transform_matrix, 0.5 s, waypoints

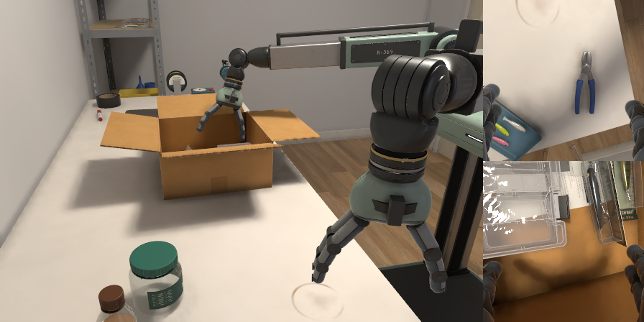R 697 -338 99, 30 21 -93, 95 -5 30, 126, tips 0 -75 146, 12 74 147, -12 74 147. L 628 502 192, 0 0 -100, -92 39 0, 126, tips 0 75 145, 12 -74 147, -12 -74 147. Camera 880 846 528, -19 -89 -41, -98 21 0
right matrix: -0.018 0.954 0.300 0.697 0.976 -0.048 0.211 -0.338 0.216 0.296 -0.930 0.099; gripper: 0.126; thumb: 0.000 -0.075 0.146; index: 0.012 0.074 0.147; middle: -0.012 0.074 0.147
left matrix: -0.393 -0.920 -0.002 0.628 -0.920 0.393 0.005 0.502 -0.003 0.004 -1.000 0.192; gripper: 0.126; thumb: 0.000 0.075 0.145; index: 0.012 -0.074 0.147; middle: -0.012 -0.074 0.147

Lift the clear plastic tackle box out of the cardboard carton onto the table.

right matrix: -0.018 0.952 0.305 0.710 0.978 -0.046 0.202 -0.323 0.207 0.302 -0.930 0.070
left matrix: -0.393 -0.920 -0.002 0.628 -0.920 0.393 0.005 0.503 -0.003 0.004 -1.000 0.192
